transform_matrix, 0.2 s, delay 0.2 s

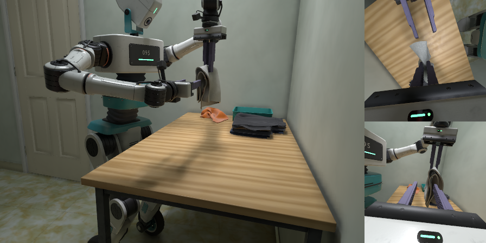R 456 -67 1060, -17 98 9, 99 17 0, 54. L 470 40 1112, 0 0 -100, -100 0 0, 11. Base. Camera 997 -857 1120, -58 79 -22, 80 59 2
right matrix: 0.014 0.985 -0.171 0.456 -0.088 0.172 0.981 -0.067 0.996 0.002 0.089 1.060; gripper: 0.054
left matrix: 0.001 -1.000 0.005 0.470 -1.000 -0.001 0.001 0.040 -0.001 -0.005 -1.000 1.112; gripper: 0.011
base: 0.000 0.000 0.000

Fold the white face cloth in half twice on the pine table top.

right matrix: 0.019 0.985 -0.170 0.454 -0.108 0.171 0.979 -0.043 0.994 -0.001 0.109 1.062
left matrix: -0.001 -1.000 0.005 0.470 -1.000 0.001 0.001 0.040 -0.001 -0.005 -1.000 1.112; gripper: 0.007
